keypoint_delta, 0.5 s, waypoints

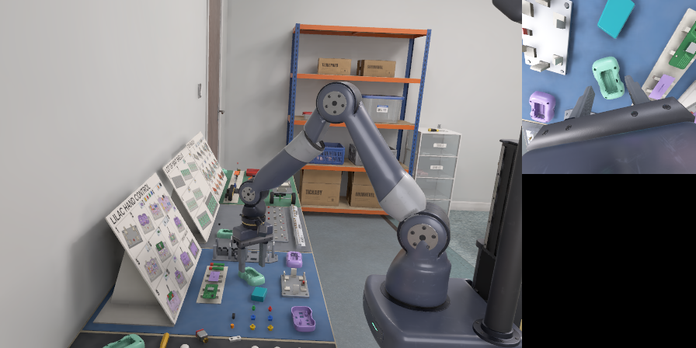R -3 546 1103, 1 100 -1, -82 1 -57, 59. Base. Camera 582, 1 24 97, 100 -4 0

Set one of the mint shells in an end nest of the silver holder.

R501525502500501500500501500
